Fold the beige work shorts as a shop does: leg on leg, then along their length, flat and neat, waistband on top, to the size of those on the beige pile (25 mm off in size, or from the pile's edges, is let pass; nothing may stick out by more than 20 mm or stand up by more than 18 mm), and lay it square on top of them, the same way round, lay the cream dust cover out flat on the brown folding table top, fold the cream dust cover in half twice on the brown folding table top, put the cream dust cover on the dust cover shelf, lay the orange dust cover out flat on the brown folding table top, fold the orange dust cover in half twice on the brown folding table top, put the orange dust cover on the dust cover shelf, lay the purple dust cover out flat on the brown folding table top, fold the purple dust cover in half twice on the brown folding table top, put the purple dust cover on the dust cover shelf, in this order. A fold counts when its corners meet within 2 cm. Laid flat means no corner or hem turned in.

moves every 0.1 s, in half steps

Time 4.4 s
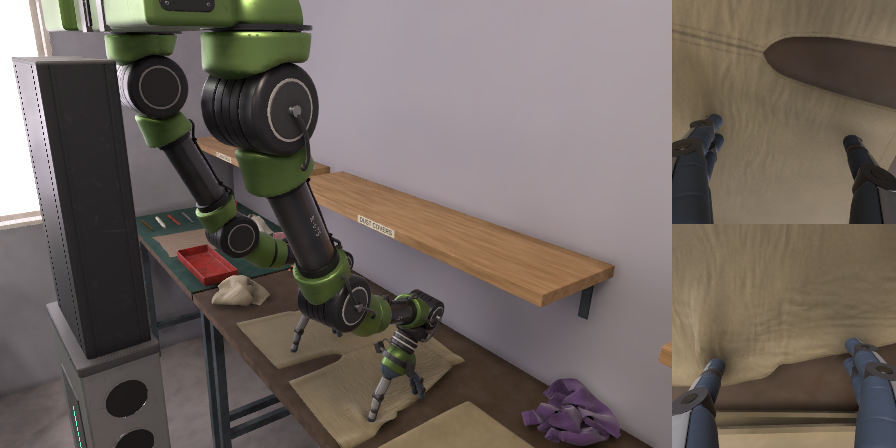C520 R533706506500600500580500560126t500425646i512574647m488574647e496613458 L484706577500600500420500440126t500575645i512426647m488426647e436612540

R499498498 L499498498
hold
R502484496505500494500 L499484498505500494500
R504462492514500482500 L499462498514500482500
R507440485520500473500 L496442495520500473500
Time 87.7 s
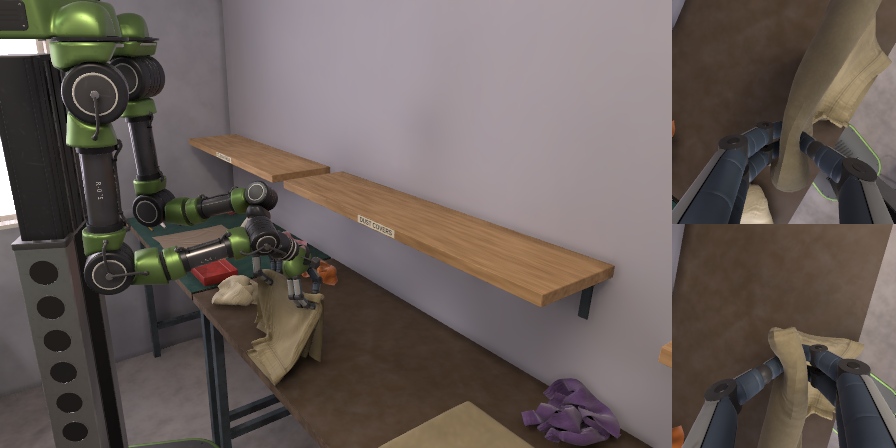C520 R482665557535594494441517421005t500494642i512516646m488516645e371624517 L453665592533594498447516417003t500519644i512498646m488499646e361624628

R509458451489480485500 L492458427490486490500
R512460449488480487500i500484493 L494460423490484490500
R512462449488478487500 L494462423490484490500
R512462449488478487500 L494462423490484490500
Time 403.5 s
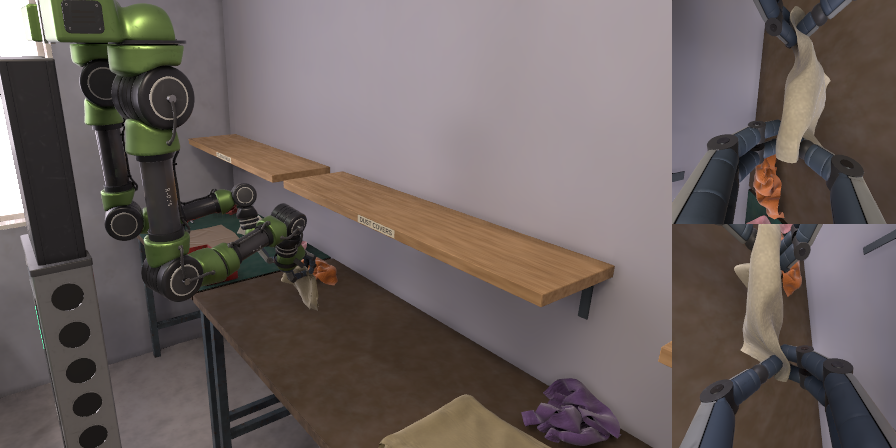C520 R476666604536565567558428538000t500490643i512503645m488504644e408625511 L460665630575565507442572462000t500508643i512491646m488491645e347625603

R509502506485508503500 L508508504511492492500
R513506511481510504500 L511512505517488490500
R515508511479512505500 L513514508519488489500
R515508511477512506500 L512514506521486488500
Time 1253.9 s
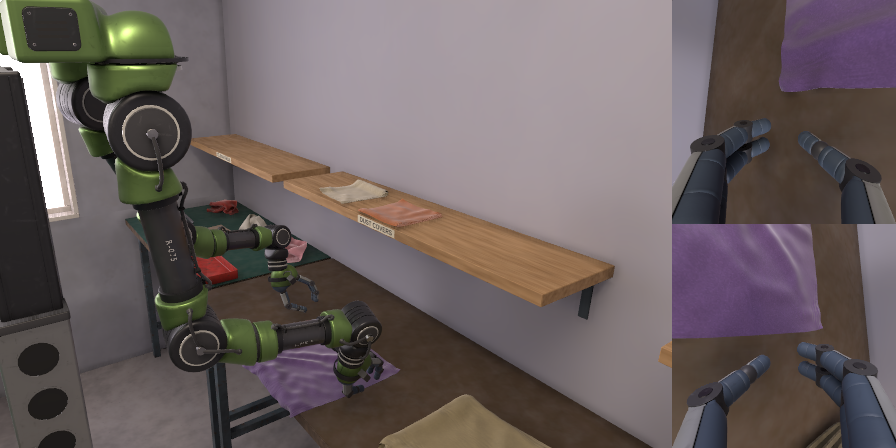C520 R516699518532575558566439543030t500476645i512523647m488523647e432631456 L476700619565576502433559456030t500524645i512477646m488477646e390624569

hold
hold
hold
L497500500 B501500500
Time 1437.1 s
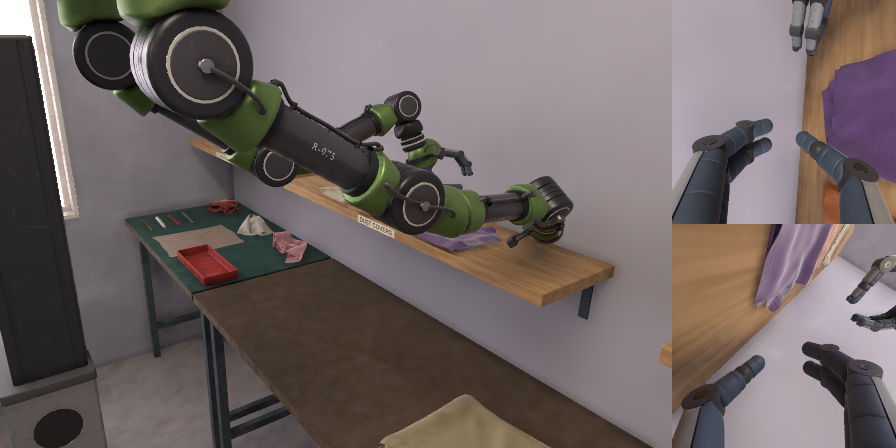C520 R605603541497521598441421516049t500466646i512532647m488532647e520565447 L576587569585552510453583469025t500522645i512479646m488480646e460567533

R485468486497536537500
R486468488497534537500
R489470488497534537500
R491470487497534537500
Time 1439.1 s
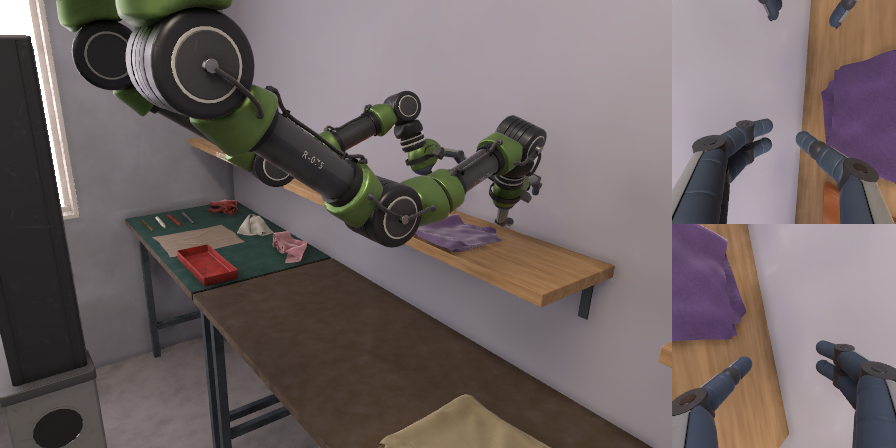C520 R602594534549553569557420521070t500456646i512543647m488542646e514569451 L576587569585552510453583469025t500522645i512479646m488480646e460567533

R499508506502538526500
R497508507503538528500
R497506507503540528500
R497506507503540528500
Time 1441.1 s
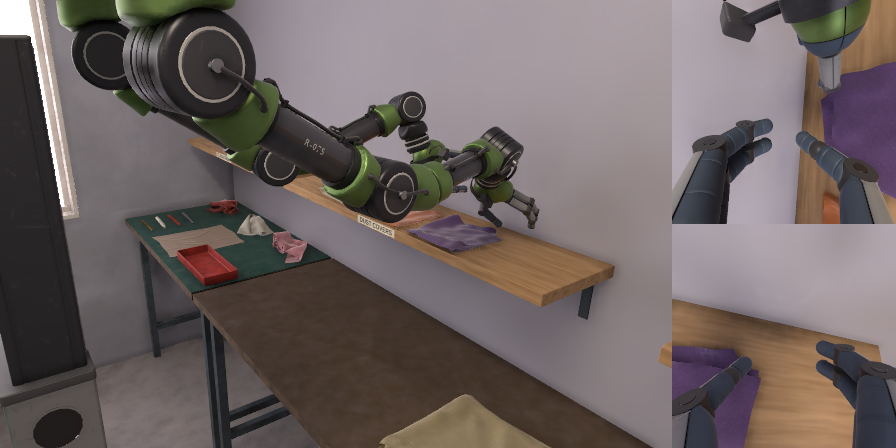C520 R602606542560576525565471430070t500456646i512543647m488542646e513563460 L578587566585552510453583469025t500522645i512479646m488480646e462567532

R495506504506516505500
hold
L498498497
hold
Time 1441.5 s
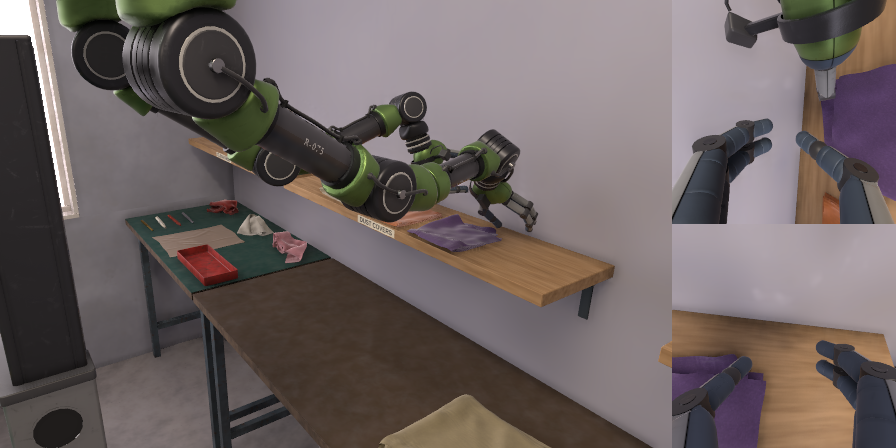C520 R602607543560576523561475425070t500456646i512543647m488542646e513563460 L579587565585551510453583469025t500522645i512479646m488480646e462566531

hold
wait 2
R495496496 L495496496
L493496497
hold
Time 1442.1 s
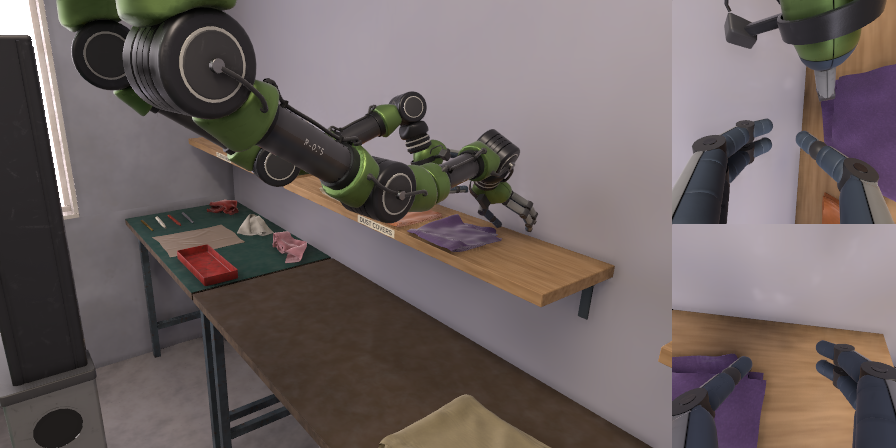C520 R602607543560576523561475425070t500456646i512543647m488542646e512563460 L578587565585551510453583469025t500522645i512479646m488480646e462567531

R495496496
L496498498
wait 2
R496502498
R494508499
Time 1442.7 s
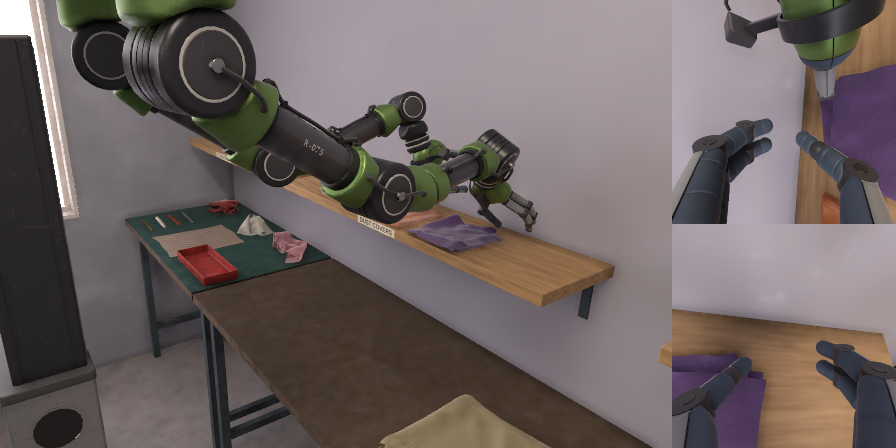C520 R602607543560576523561475425070t500456646i512543647m488542646e512563460 L578587565585551510453583469025t500522645i512479646m488480646e462567531

R493514500
R493516500
R492516499
R492516499
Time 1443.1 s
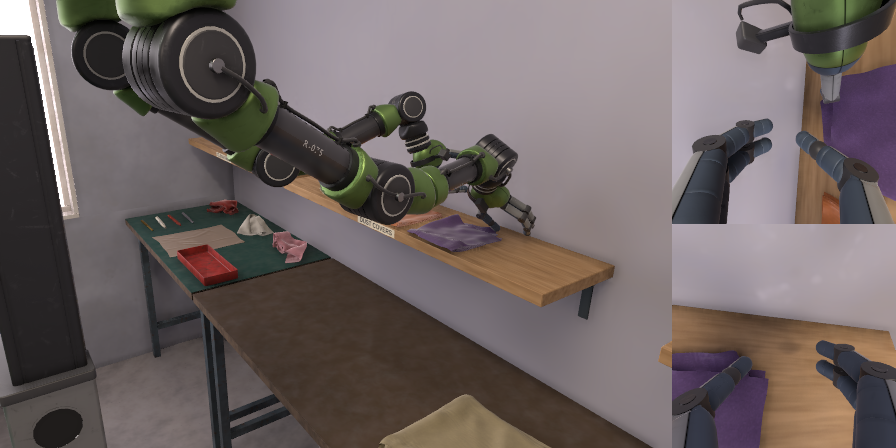C520 R601610543560576523561475425070t500456646i512543647m488542646e512564460 L578587565585551510453583469025t500522645i512479646m488480646e462567531

R493516500
R494514499
R496512498
R496512498
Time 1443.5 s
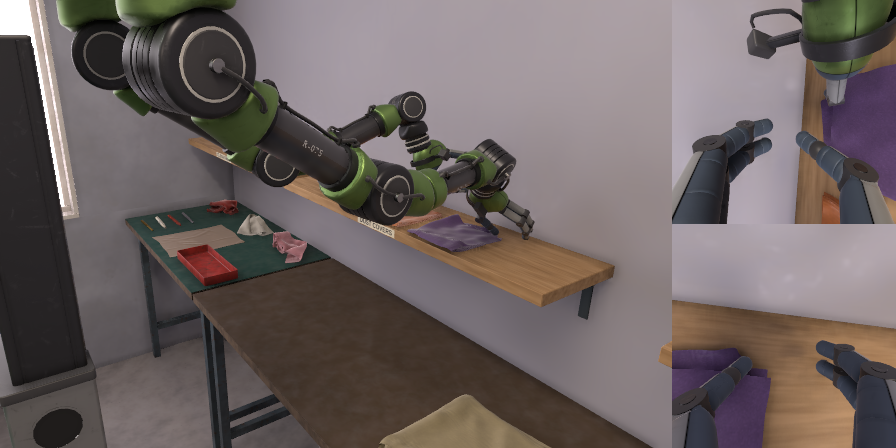C520 R601613543560576523561475425070t500456646i512543647m488542646e512564460 L578587565585551510453583469025t500522645i512479646m488480646e462567531

hold
hold
hold
hold
R498502494
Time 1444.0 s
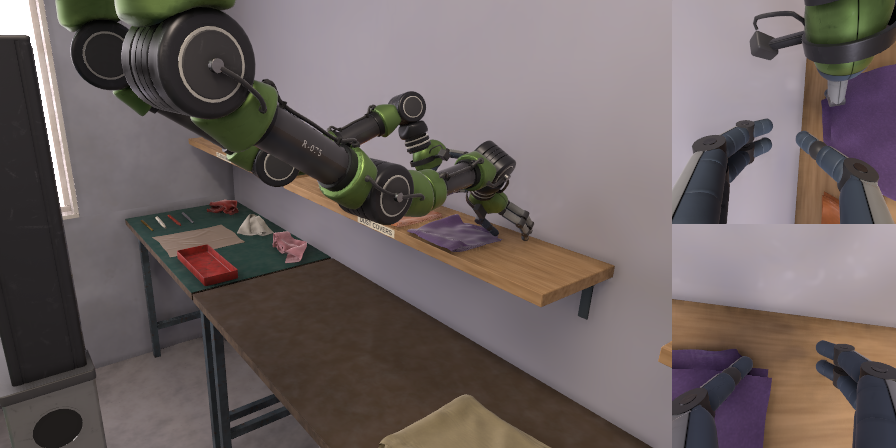C520 R601613544560576524561475425069t500457646i512543647m488542646e512564460 L578587565585551510453583469025t500522645i512479646m488480646e462567531

R500502490
R501502487
R502504486t500499499
R503504483
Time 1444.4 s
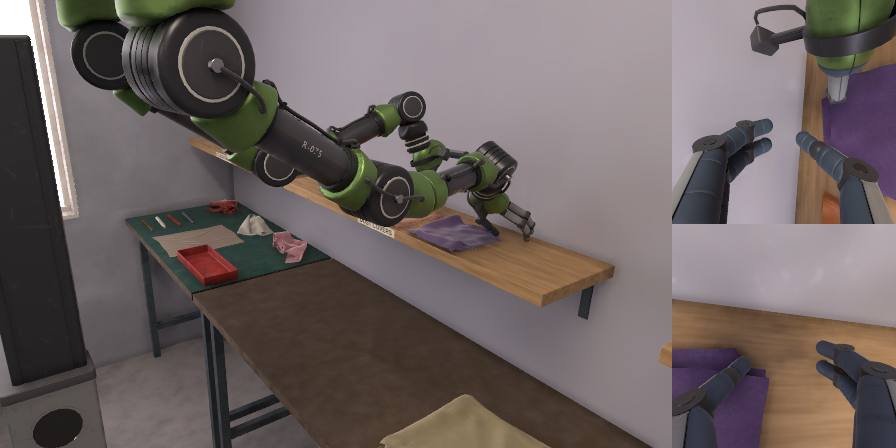C520 R601613543560576524561475425071t500455645i512543647m488542646e512564460 L578587565585551510454583469025t500522645i512479646m488480646e462567531

R503504483
Rt500501500
hold
Rt500502501
hold
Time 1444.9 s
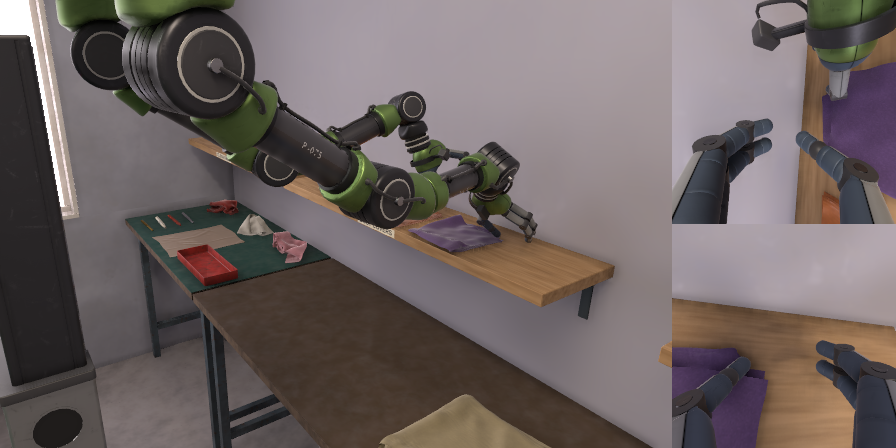C520 R602613541560576524561475425071t500455645i512543647m488542646e512565459 L578587565585551510454583469025t500522645i512479646m488480646e462567531

hold
R499496496
R499488496t500502500
R500480497
R502474496
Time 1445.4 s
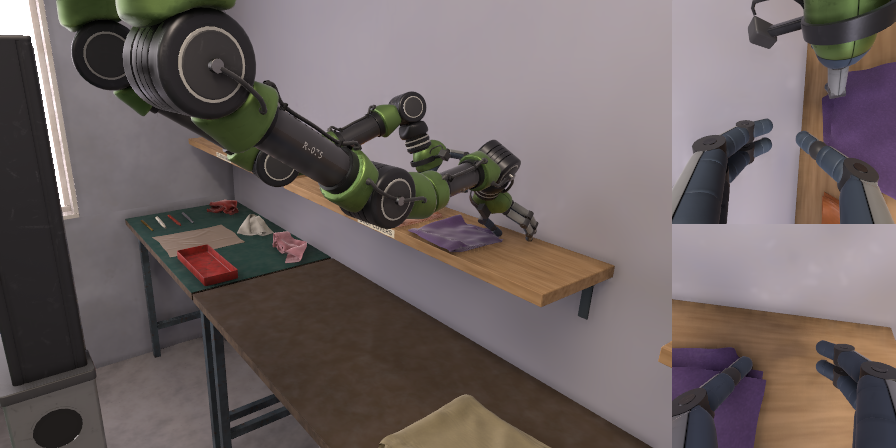C520 R602612541560576523561475425069t500456645i512543647m488542646e512565459 L578587565585552510453583469025t500522645i512479646m488480646e462567531

R511476485
R522482472t500499500
R531486460
R536488457
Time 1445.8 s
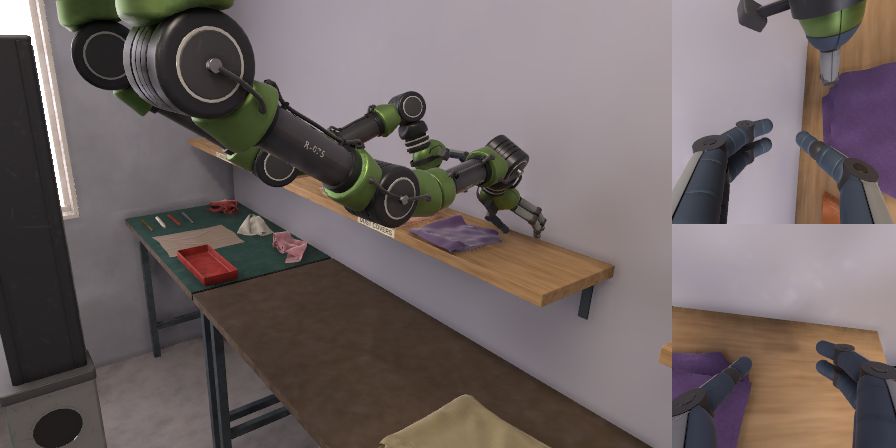C520 R606609537560576523561475425070t500456645i512543647m488542646e514564458 L578587565585551510454583469025t500522645i512479646m488480646e462567531

R525490467
hold
R503494490
hold
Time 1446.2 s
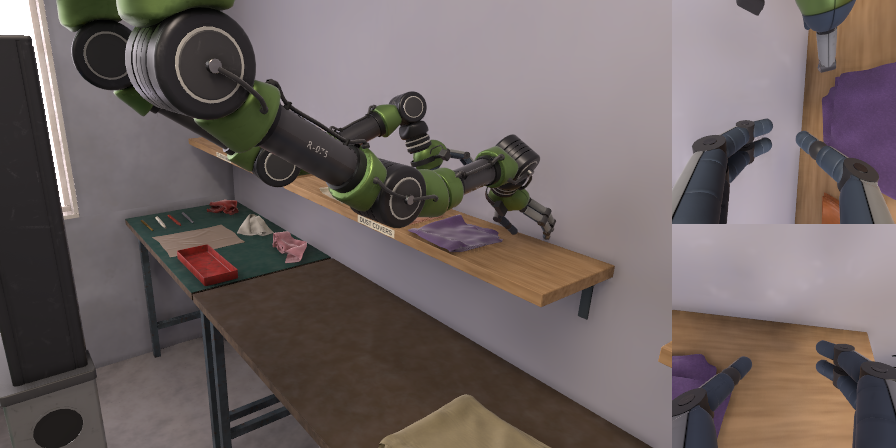C520 R609608534560576523561475425070t500456645i512543647m488542646e516563456 L578587565585552510453583469025t500522645i512479646m488480646e462567531

hold
R496498498
R493498497
R470496497
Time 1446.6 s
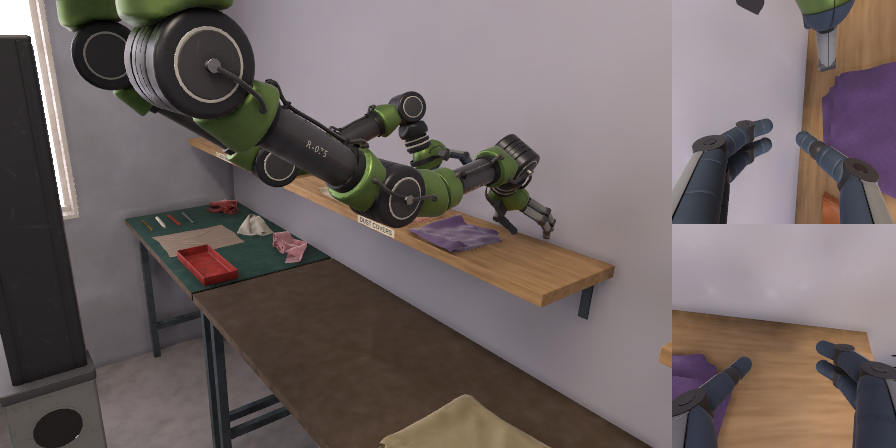C520 R609608534560576523561475425070t500456645i512543647m488542646e516563456 L578587565585551510453583469025t500522645i512479646m488480646e462567531

R446492497
R423490496
R414488498
R415492492
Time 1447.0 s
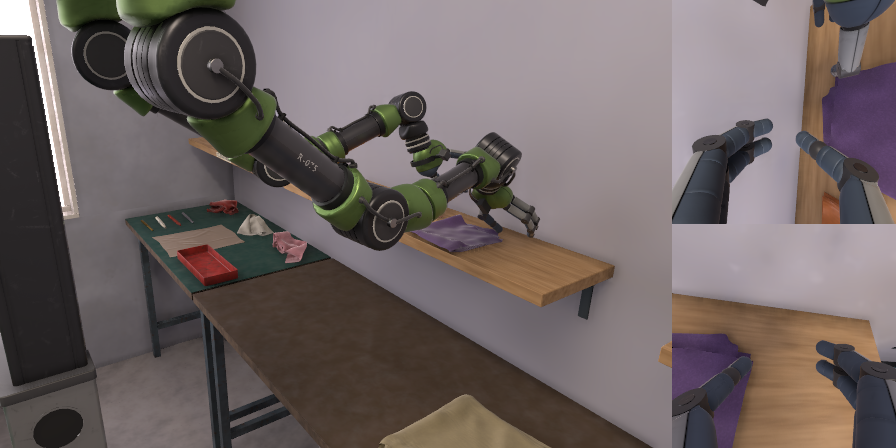C520 R598607534560576523561475425070t500456645i512543647m488542646e509572454 L578587565585551510453583469025t500522645i512479646m488480646e462567531

R417500488
R421506486
R427512484
R446512487
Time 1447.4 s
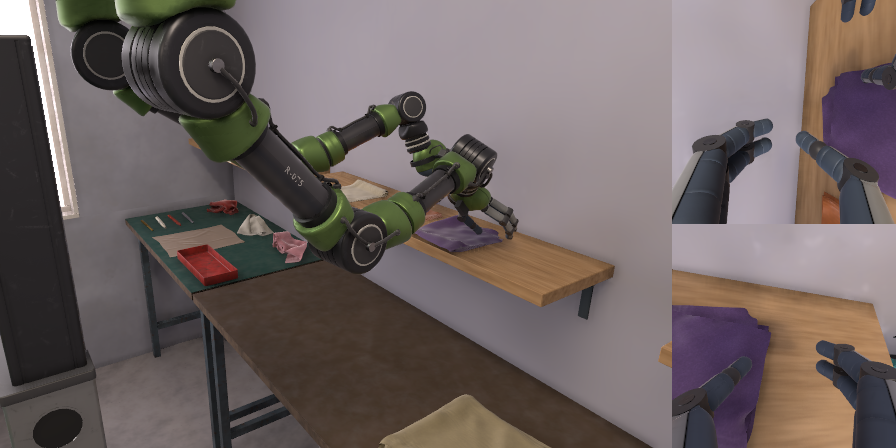C520 R586608532560576523561475425070t500456645i512543647m488542646e500581451 L578587565585552510453583469025t500522645i512479646m488480646e462567531

R467514492
R485512496
R492512499
R494514499
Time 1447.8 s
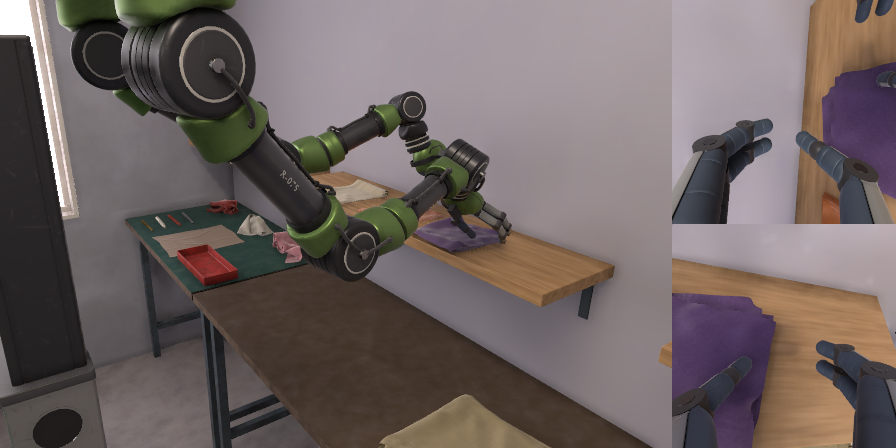C520 R584610531560576523561475425070t500456645i512543647m488542646e497584449 L578587565585551510453583469025t500522645i512479646m488480646e462567531

R494514499
R494514499
R494512499
hold
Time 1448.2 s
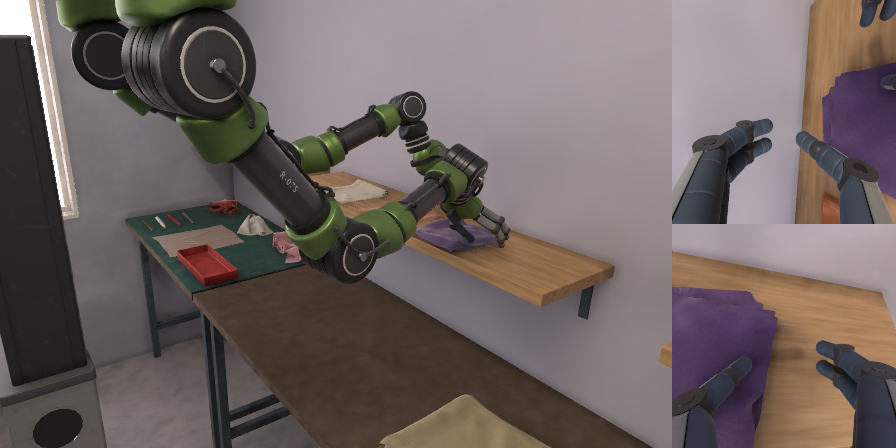C520 R583613531560576523561475425070t500456645i512543647m488542646e497585449 L578587565585551510453583469025t500522645i512479646m488480646e462567531

hold
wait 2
R495500496
R494500495
R490500493
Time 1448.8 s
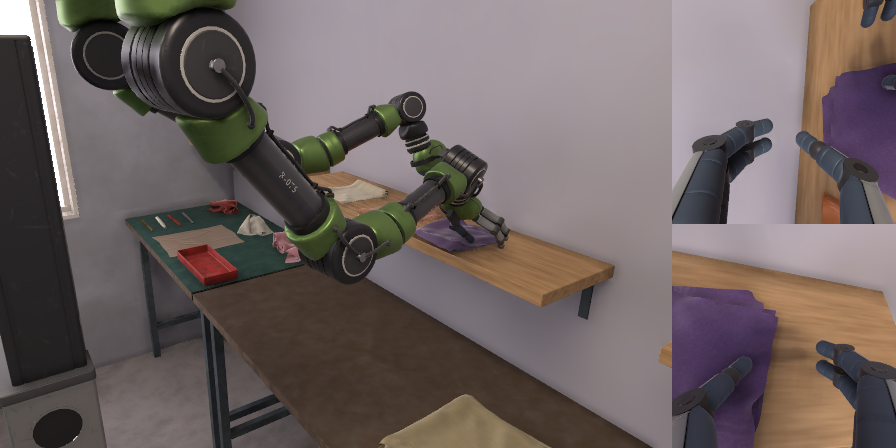C520 R583613531560576523561475425070t500456645i512543647m488542646e496585448 L578587565585551510453583469025t500522645i512479646m488480646e462567531

R489500491
R486500491
R486500491
hold
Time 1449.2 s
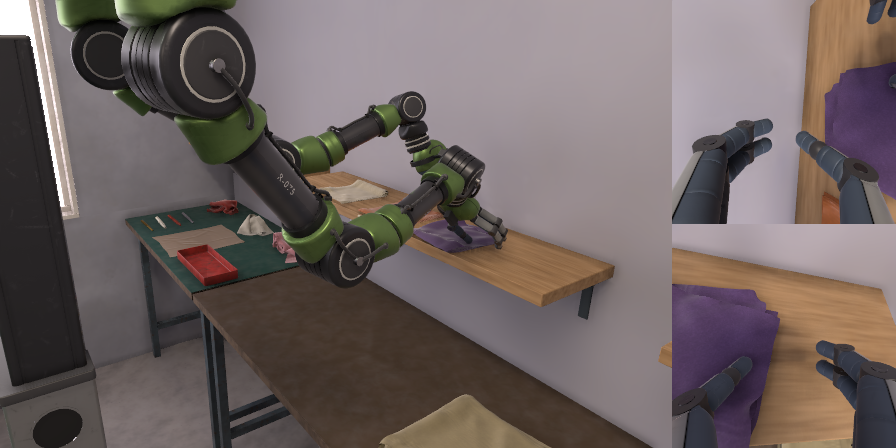C520 R581613530560576523561475425070t500456645i512543647m488542646e495586447 L578587565585551510453583469025t500522645i512479646m488480646e462567531

hold
hold
hold
R499490498 Lt500505500i500495500m500495500
R500482497
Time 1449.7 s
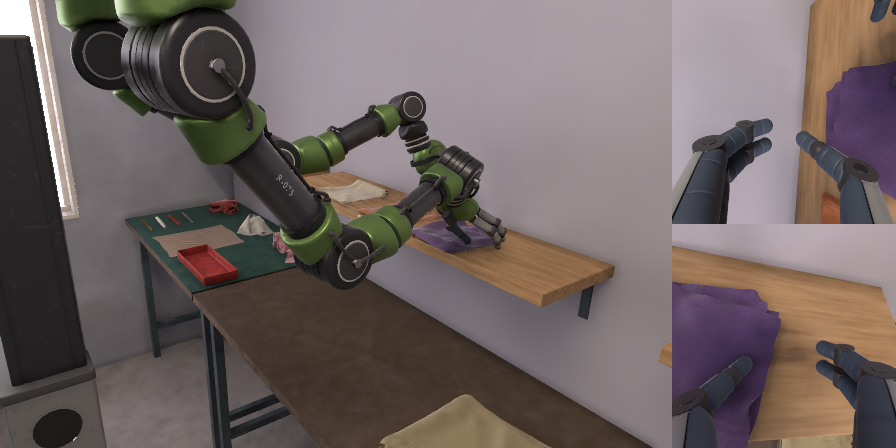C520 R581613530560576523561475425070t500456645i512543647m488542646e495587447 L578587565585551510453583469027t500522645i512479646m488479646e462567531

R500476497
R502472499 Lt500501500
R502472499
R502474499 L496498498498498501500
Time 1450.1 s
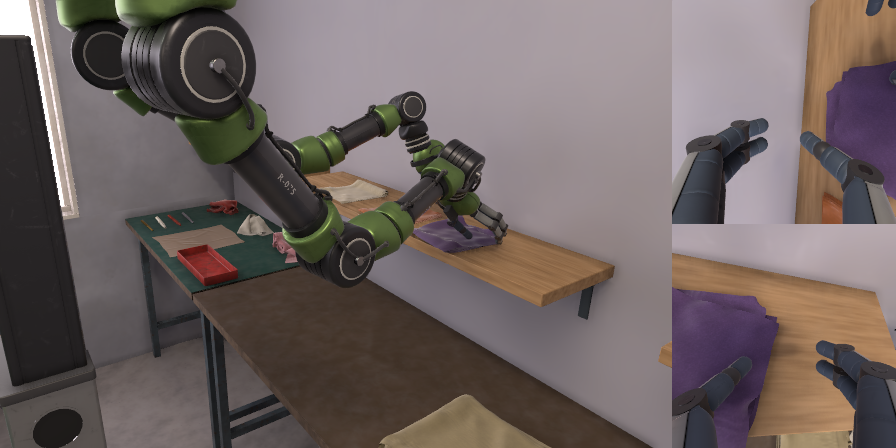C520 R581609530560576523561475425070t500456645i512543647m488542646e496586448 L578587565585551510453583469034t500526645i512475646m488475646e462567531

R505480494 L495502496492488503500
R512486489 L494506492484476505500
R519490486 L492508489477466506500
R523492484 L491510487474462509500
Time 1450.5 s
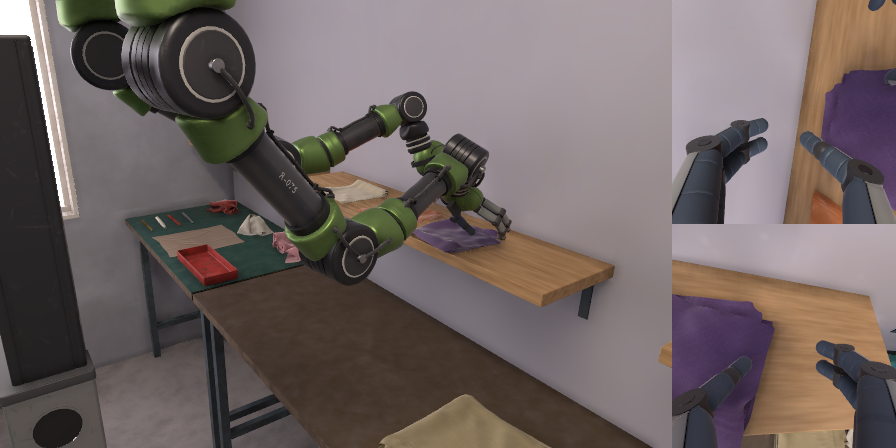C520 R583607529560576523561475425070t500456645i512543647m488542646e497585448 L578588564583554515455580459034t500526645i512475646m488475646e462567531

R523492484 L490510490473460510500
R523494484 L490510490473460510500
R523494484 L491510491473460510500
R523496484 L490510490473460510500
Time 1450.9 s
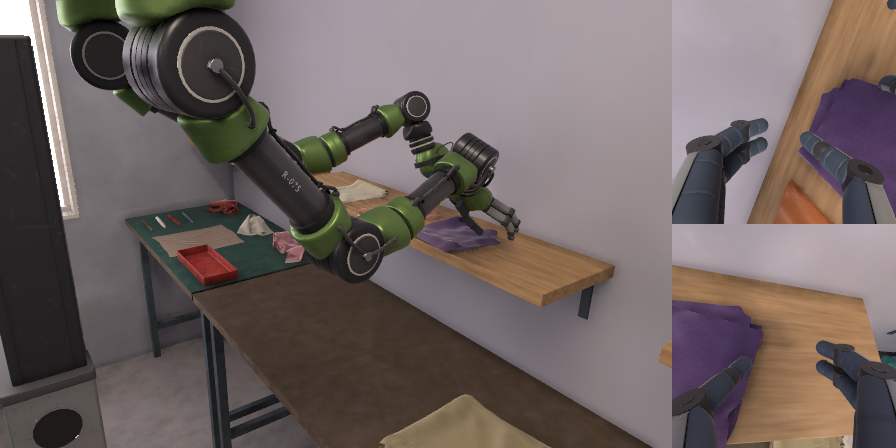C520 R587606526560576523561475425070t500456645i512543647m488542646e499584447 L577590563575561524462570439034t500526645i512475646m488475646e463566529

R523494484 L490510490473458510500
R521494485 L490510490473458510500
R521494485 L490510490471458508500
R521494485 L491510491473460507500
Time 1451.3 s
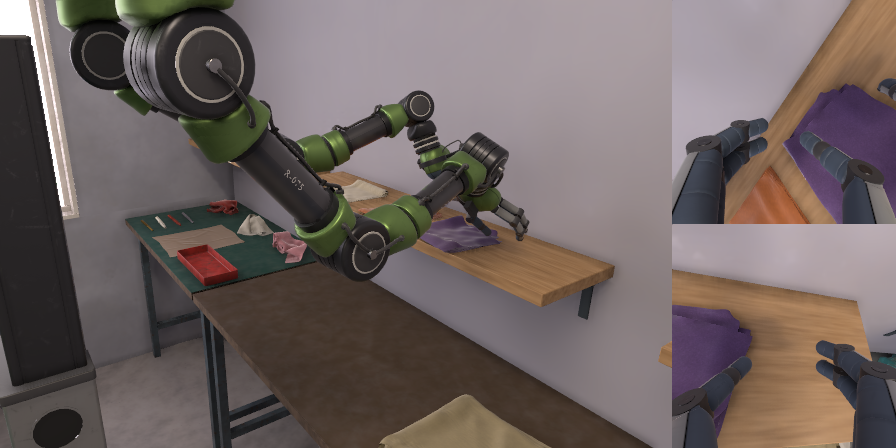C520 R591606524560576523561475425070t500456645i512543647m488542646e501583447 L575592562566569530475558422034t500526645i512475646m488475646e464565529

R518496487 L493512490474458502500
R515496489 L494516492476458498500
R513498493 L496518491476456495500
R511498495 L496520491477456492500
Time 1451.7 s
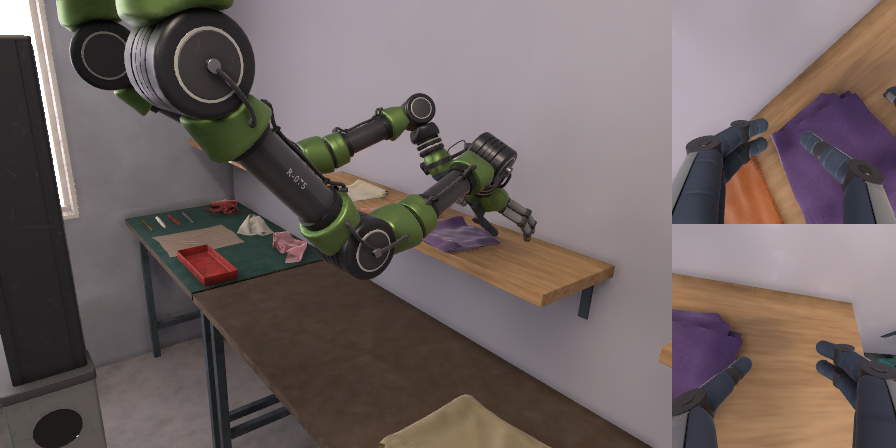C520 R594605522560576523561475425070t500456645i512543647m488542646e503582446 L575595561558574535494546412034t500526645i512475646m488475646e464566528

R512498496 L496518491479456491500
R513496493 L496520491479456491500
R513496493 L496520491479456491500
R511498495 L496520491479456491500
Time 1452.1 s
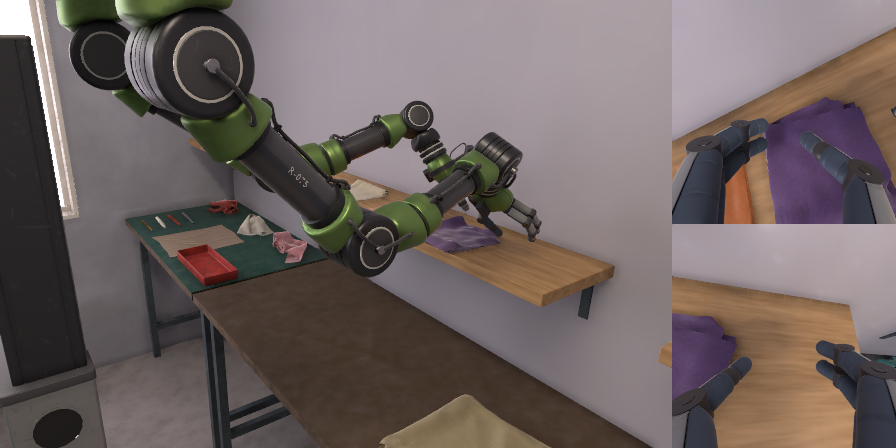C520 R596605522560576523561475425070t500456645i512543647m488542646e505580447 L575598560552576539518535408034t500526645i512475646m488475646e462569526

R511498495 L497520490479456491500
R512498496 L499520491479454491500
R512498496 L499520491479454491500
R509498496 L497520492481458491500
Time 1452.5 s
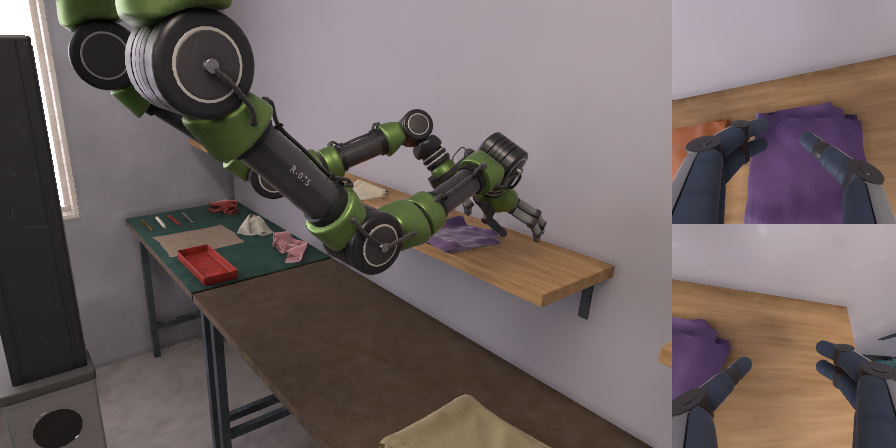C520 R598605521560576523561475425070t500456645i512543647m488542646e506579447 L574601559545579542541523412034t500526645i512475646m488475646e461572524

L497514492485470493500
R503496498
hold
hold
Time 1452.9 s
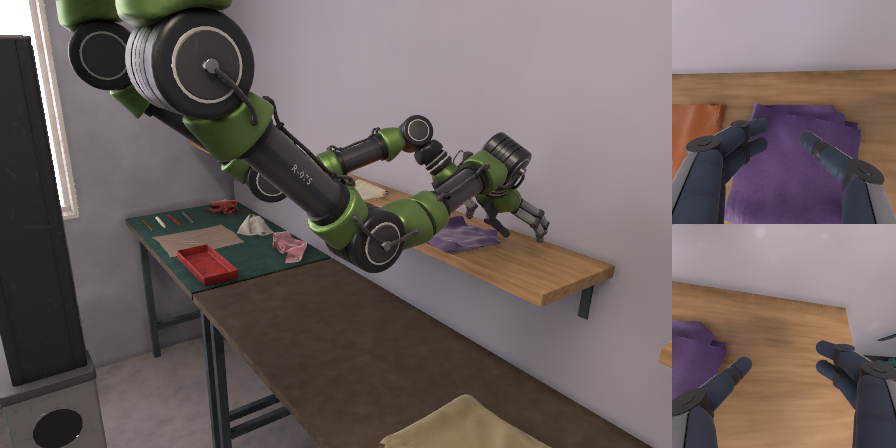C520 R600605521560576523561475425070t500456645i512543647m488542646e507579447 L574603558542580543553516417034t500526645i512475646m488475646e460573523

R497498500
hold
hold
hold
L496498501
R496498501
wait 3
B501500500
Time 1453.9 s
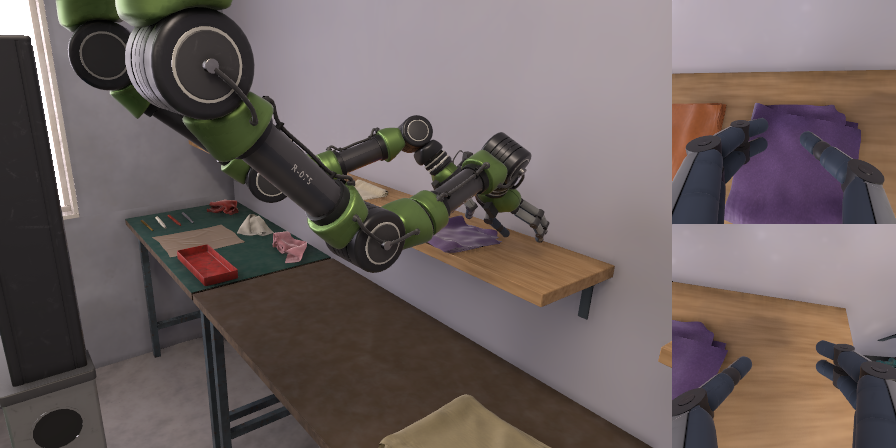C520 R600605521560576523561475425070t500456645i512543647m488542646e507579447 L574604558542580543553516417034t500526645i512475646m488475646e460573523

B507496500
B517490500
B526485500
B528484499
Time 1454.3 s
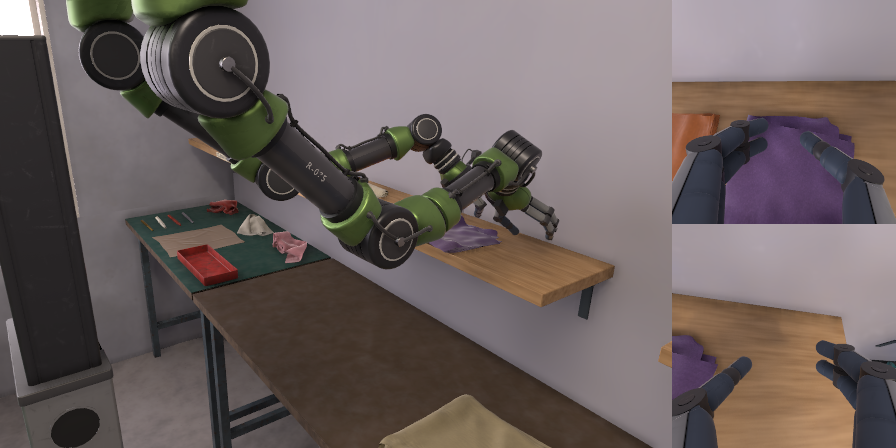C520 R607604522561576523561474425070t500456645i512543647m488542646e514578447 L582603559542580542553516417034t500526645i512475646m488475646e467573523

B523486499
B512492500
hold
hold
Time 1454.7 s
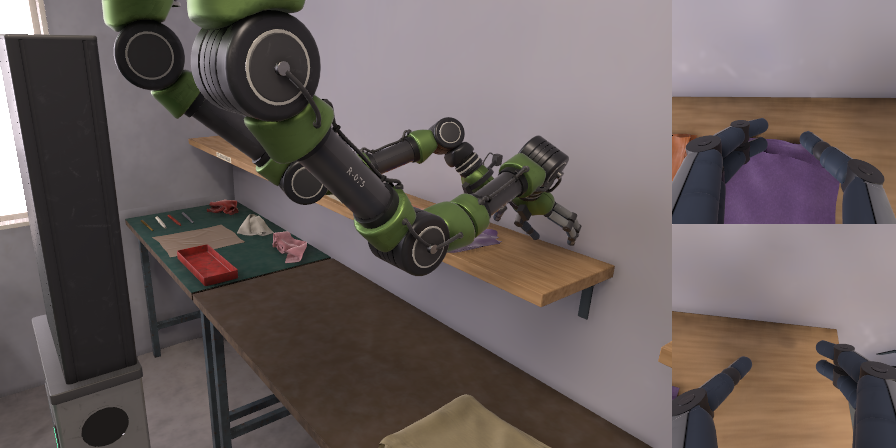C520 R616606521560577523561475425070t500456645i512543647m488542646e521579447 L591604558542580542553516417034t500526645i512475646m488475646e474574523

R476484500 L476486500500498497500
hold
hold
hold
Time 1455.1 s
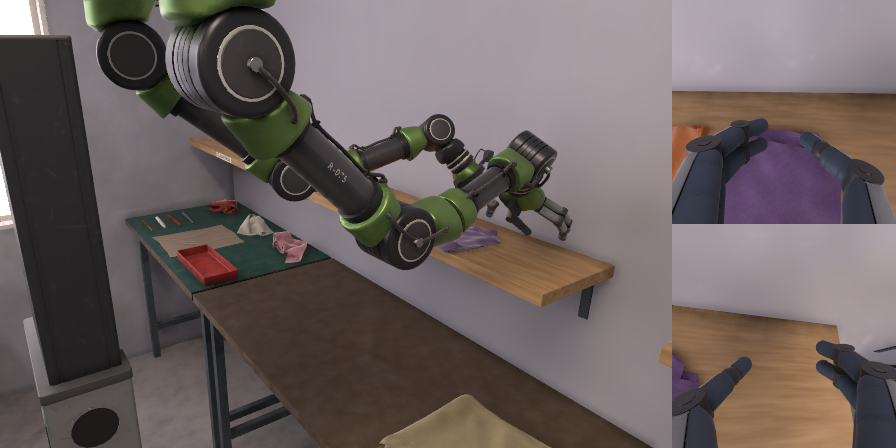C520 R613605522561576523561474425070t500456645i512543647m488542646e521578447 L588603559542580543554516417034t500526645i512475646m488475646e474573523

hold
hold
hold
hold
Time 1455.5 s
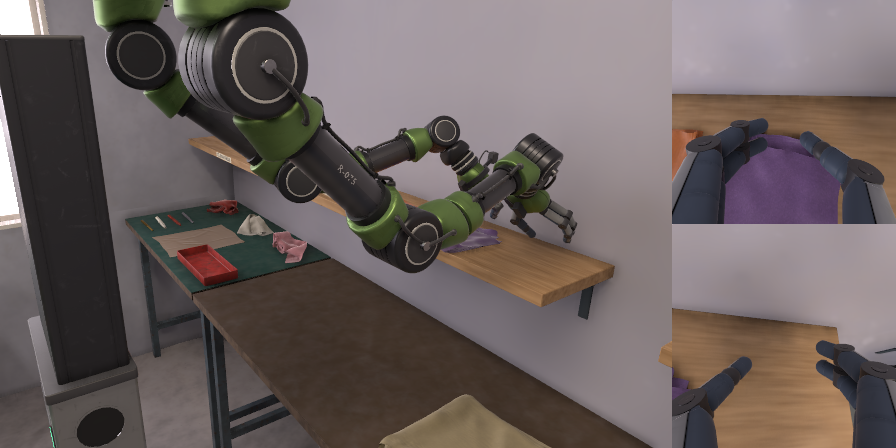C520 R614605521560576523561475425070t500456645i512543647m488542646e521579447 L589603558542580543554516417034t500526645i512475646m488475646e474573523

hold
hold
hold
L503514500500512500500
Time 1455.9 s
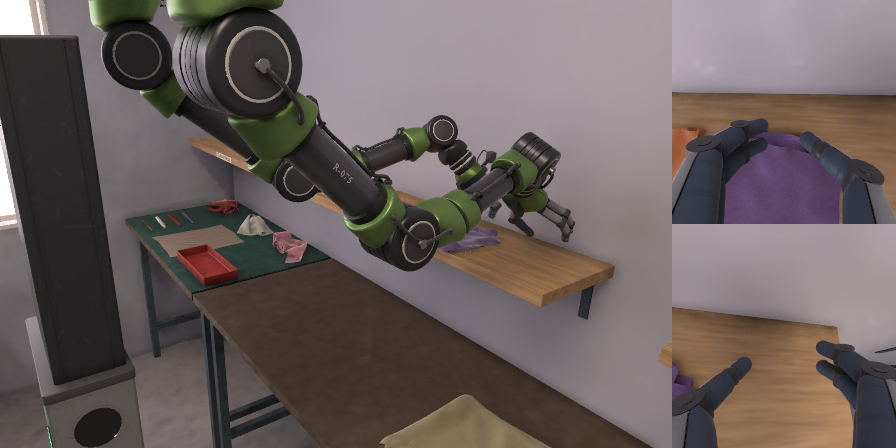C520 R614605521560576523561475425070t500456645i512543647m488542646e521579447 L589604559542580543554516417034t500526645i512475646m488475646e474573523

L503526500500524500500
L501536502499534498500
L501538502499536498500
L500534503499528498500
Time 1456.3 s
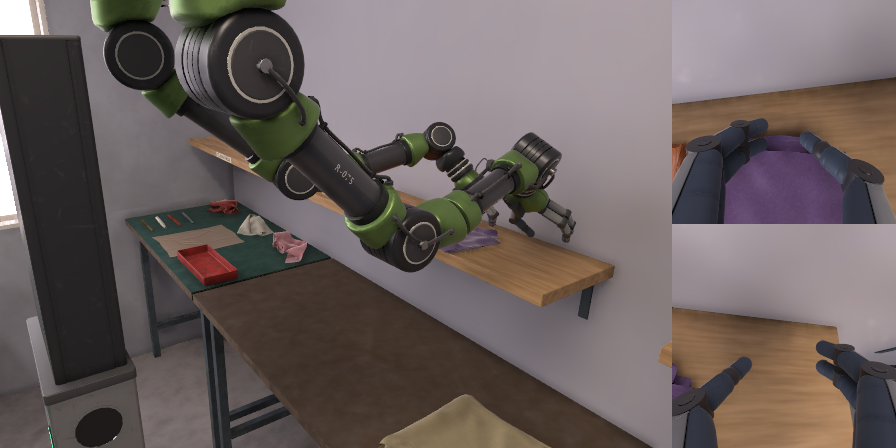C520 R614605521560576523561475425070t500456645i512543647m488542646e521579447 L590609559549580535539516409034t500526645i512475646m488475646e474572526

L500528500
L500524500
L497522500
L497520500
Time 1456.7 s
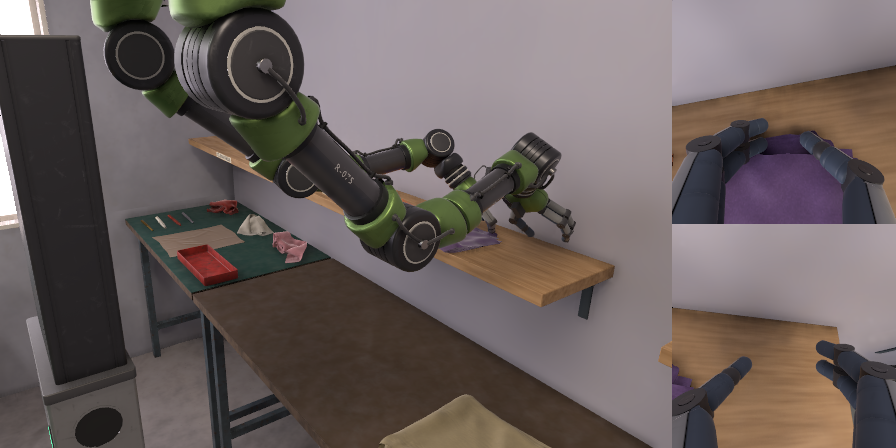C520 R614605521560576523561475425070t500456645i512543647m488542646e521579447 L590613559551580533535516408034t500526645i512475646m488475646e474572527

R496498498 L494518499
L494512499
hold
hold
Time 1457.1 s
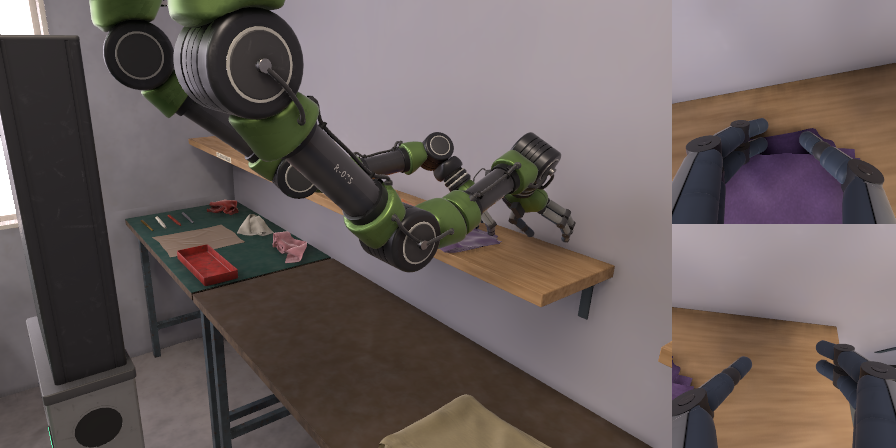C520 R614605521560576523561475425070t500456645i512543647m488542646e521579447 L590615559551580532535515408034t500526645i512475646m488475646e474572527

hold
L494506502502500503500t500499501i500502501m500502501
L494506505t500496500i500504500m500504500
L494506505505500504500
L493508507505500504500
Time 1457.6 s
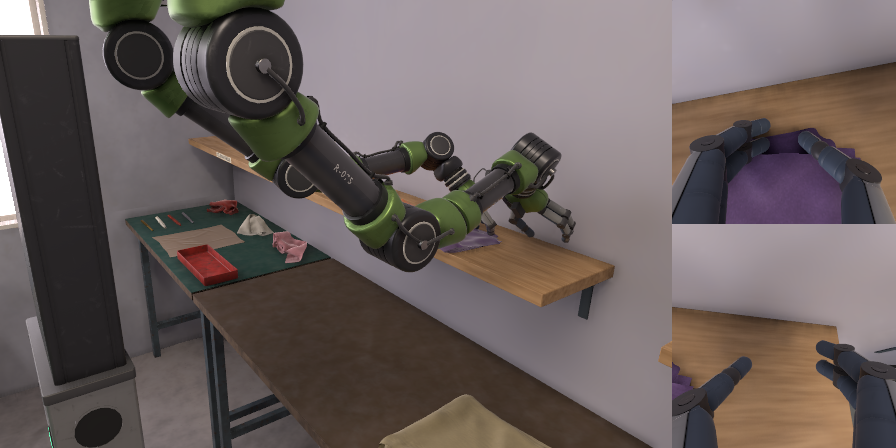C520 R614605521560576523561475425070t500456645i512543647m488542646e521579447 L590615559551580533535516408029t500523645i512477646m488478646e474572527

Lt500492498i500506499m500506499
L494506505504500502500t500487496i500510497m500510497
Lt500487496i500510497m500510497
Lt500493498
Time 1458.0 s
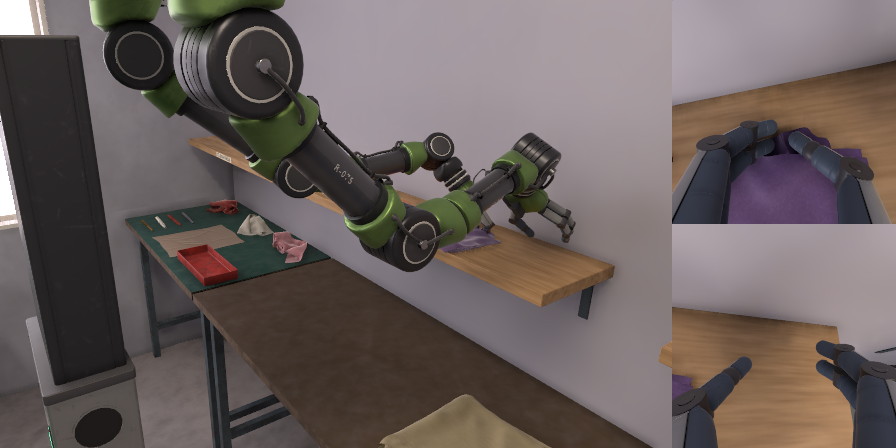C520 R614605521560576523561475425070t500456645i512543647m488542646e521579447 L590615560550579535535519408010t500512642i512486644m488484645e474572527

Lt500500501i500501501m500504500
Lt500503503i500499502m500502501
Lt500503502
L496504498501500502500t500496499i500504499m500506499
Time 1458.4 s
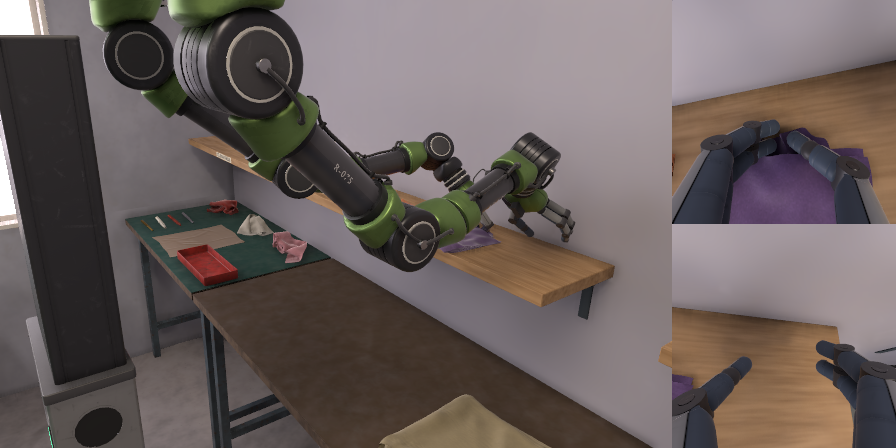C520 R614605521560576523561475425070t500456645i512543647m488542646e521579447 L590615560550579535534519408009t500512643i512487645m488485645e474572527

L496504501504500502500
L495504504507500503500t500497499i500503499m500505499
L495504504508500504500t500501501i500500501m500503500
Lt500503502i500498501
